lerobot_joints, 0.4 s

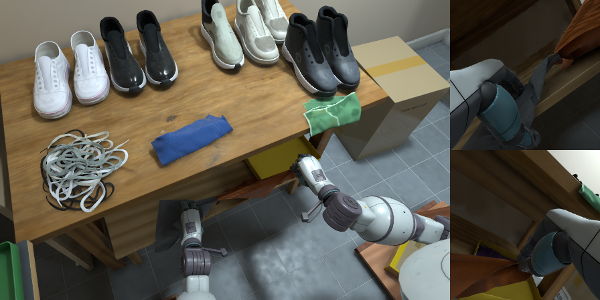R joints 65 37 -45 136 -24 -85 62, 722 -129 568, 58 -9 -81, 80 -14 59, 0, tips 19 49 154, 30 60 154, 5 62 155. L joints 44 33 -15 110 12 -35 22, 788 253 356, 45 -8 -89, -87 16 -46, 80, tips 22 -8 153, 29 -108 155, 6 -109 155. Torso joints 89. Base. Camera 342 345 1495, 50 -25 -83, -43 -90 1
{"right_j1.pos": 65.0, "right_j2.pos": 36.6, "right_j3.pos": -45.0, "right_j4.pos": 136.3, "right_j5.pos": -24.2, "right_j6.pos": -85.1, "right_j7.pos": 61.7, "right_grip.pos": 0, "right_thumb_x.pos": 19.0, "right_thumb_y.pos": 48.9, "right_thumb_z.pos": 154.1, "right_index_x.pos": 29.6, "right_index_y.pos": 60.2, "right_index_z.pos": 154.0, "right_middle_x.pos": 5.4, "right_middle_y.pos": 62.0, "right_middle_z.pos": 154.7, "left_j1.pos": 44.3, "left_j2.pos": 33.2, "left_j3.pos": -14.8, "left_j4.pos": 109.8, "left_j5.pos": 11.8, "left_j6.pos": -34.9, "left_j7.pos": 22.2, "left_grip.pos": 67, "left_thumb_x.pos": 21.6, "left_thumb_y.pos": -7.9, "left_thumb_z.pos": 152.9, "left_index_x.pos": 29.4, "left_index_y.pos": -108.1, "left_index_z.pos": 154.8, "left_middle_x.pos": 5.6, "left_middle_y.pos": -108.5, "left_middle_z.pos": 154.5, "t1.pos": 89.2, "forward.pos": 0.0, "left.pos": 0.0, "turn_left.pos": 0.0}

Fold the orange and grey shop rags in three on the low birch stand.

{"right_j1.pos": 65.0, "right_j2.pos": 36.6, "right_j3.pos": -45.0, "right_j4.pos": 136.3, "right_j5.pos": -24.3, "right_j6.pos": -85.1, "right_j7.pos": 61.6, "right_grip.pos": 0, "right_thumb_x.pos": 22.9, "right_thumb_y.pos": 67.3, "right_thumb_z.pos": 147.5, "right_index_x.pos": 29.1, "right_index_y.pos": 50.2, "right_index_z.pos": 150.4, "right_middle_x.pos": 6.1, "right_middle_y.pos": 57.5, "right_middle_z.pos": 152.4, "left_j1.pos": 47.6, "left_j2.pos": 35.1, "left_j3.pos": -16.8, "left_j4.pos": 110.1, "left_j5.pos": 15.7, "left_j6.pos": -42.4, "left_j7.pos": 22.0, "left_grip.pos": 66, "left_thumb_x.pos": 21.8, "left_thumb_y.pos": -7.6, "left_thumb_z.pos": 153.8, "left_index_x.pos": 29.0, "left_index_y.pos": -106.0, "left_index_z.pos": 155.0, "left_middle_x.pos": 4.8, "left_middle_y.pos": -109.1, "left_middle_z.pos": 154.8, "t1.pos": 89.1, "forward.pos": 0.0, "left.pos": 0.0, "turn_left.pos": 0.0}
